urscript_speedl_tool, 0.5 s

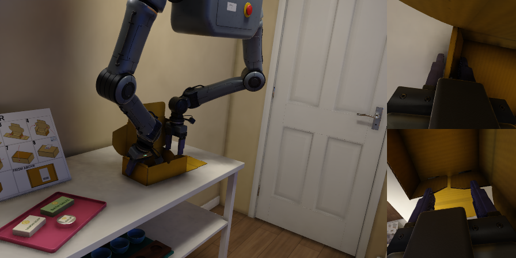R -42 524 1535, -1 100 0, -75 -1 66, 68. L -206 577 1373, -35 91 24, 64 4 77, 29. Base. Camera 610, 2 26 96, 100 -9 0

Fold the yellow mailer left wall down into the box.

speedl(in_tool([0.000, 0.000, 0.000, 0.00, 0.00, 0.00]), a=5) # right
rq_move(71) # right
speedl(in_tool([0.000, -0.003, 0.000, 0.00, 0.01, 0.00]), a=5) # left
rq_move(255) # left
set_base([0.000, 0.000, 0.000])
